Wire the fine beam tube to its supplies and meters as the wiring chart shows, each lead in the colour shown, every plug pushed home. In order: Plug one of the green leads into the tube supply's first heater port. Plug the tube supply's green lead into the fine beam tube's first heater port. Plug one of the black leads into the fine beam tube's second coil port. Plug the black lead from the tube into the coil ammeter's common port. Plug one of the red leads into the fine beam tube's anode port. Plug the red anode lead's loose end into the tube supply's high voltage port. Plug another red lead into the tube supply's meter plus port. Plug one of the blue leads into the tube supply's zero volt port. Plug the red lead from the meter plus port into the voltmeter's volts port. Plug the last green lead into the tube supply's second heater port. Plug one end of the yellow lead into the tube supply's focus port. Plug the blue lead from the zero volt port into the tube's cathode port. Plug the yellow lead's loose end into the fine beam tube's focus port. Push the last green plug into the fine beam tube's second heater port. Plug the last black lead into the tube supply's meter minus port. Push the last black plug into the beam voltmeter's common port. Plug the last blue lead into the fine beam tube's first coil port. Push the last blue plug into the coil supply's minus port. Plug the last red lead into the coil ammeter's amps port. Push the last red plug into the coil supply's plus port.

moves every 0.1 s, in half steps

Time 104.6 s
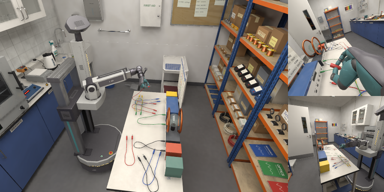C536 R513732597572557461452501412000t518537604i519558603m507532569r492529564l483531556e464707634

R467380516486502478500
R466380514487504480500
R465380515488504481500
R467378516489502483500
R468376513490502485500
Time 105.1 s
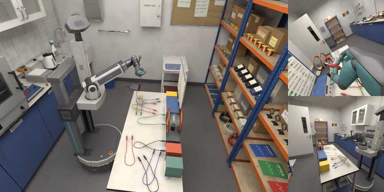C536 R502694603580537454450501414000t518537604i520558603m507532569r492529564l483531556e455687640

R473376513490502485500
R476376511491502486500
R479378508493502488500
R484378505494502490500
R489380502494502490500
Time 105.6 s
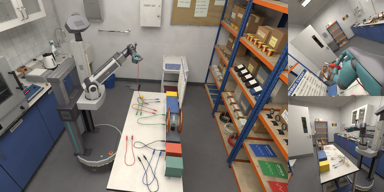C536 R496660606583526451449501414000t517537604i520558603m507532569r492529564l483531556e450664644

R494382499492502491500t502509494
R499390498493500493500
R501404497496500493500
R502424496496502493500
R502448496
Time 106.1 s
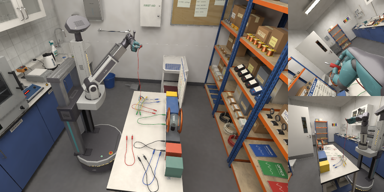C536 R495632606584519449448500414000t518537604i520558603m507532569r492529564l483531556e450642646

R502470496
Rt501508495i500492496
Rt501505497i500495498
Rt501504497i500496498m500501501
hold
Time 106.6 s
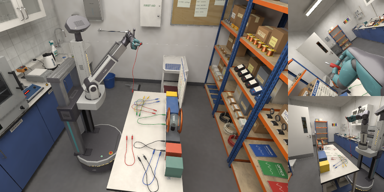C536 R495629606584518449448500415000t519536604i519558604m507532569r492529564l483531556e451639646

hold
Rm500500501r499500499
R505500497
hold
R504500495
